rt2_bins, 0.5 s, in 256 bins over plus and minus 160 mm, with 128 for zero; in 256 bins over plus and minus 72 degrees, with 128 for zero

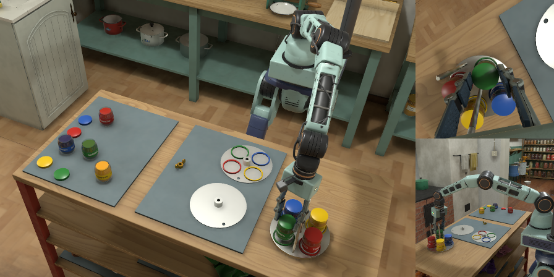R 719 170 907, 17 -4 -99, -26 -97 0, 53. Base. Camera 1589 257 1999, -68 -28 -68, -41 91 3

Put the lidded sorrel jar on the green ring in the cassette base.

0 128 129 116 128 128 128 180 128 128 128
